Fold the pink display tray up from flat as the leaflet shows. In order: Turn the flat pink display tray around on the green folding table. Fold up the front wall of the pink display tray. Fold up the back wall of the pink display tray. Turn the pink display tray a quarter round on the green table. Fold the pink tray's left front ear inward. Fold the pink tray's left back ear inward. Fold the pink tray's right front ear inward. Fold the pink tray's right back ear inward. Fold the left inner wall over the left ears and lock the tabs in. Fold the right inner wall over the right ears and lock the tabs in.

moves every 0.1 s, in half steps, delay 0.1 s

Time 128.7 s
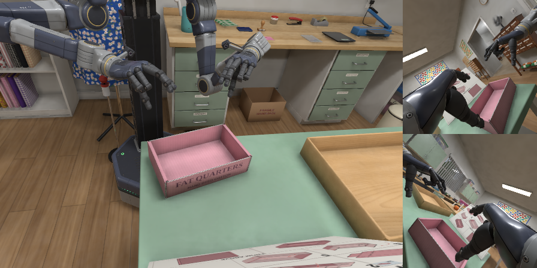C539 R474585385563567462558426465096t515488623i524606624m507607625r490540566l478539559e349556418 L522586407469572438531570565096t515512623i523394624m506394626r490460566l478461560e515626489

hold
hold
hold
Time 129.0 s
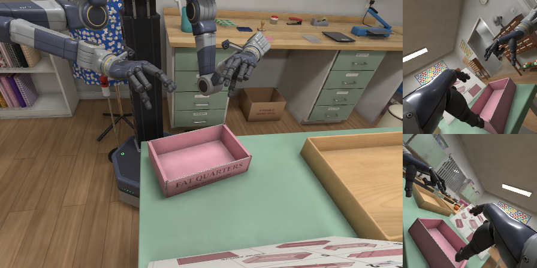C539 R474585385563567462558426465096t515488623i524606624m507607625r490540566l478539559e349556418 L522586407469572438531570565096t515512623i523394624m506394626r490460566l478461560e515626489

hold
hold
hold
hold
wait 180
done
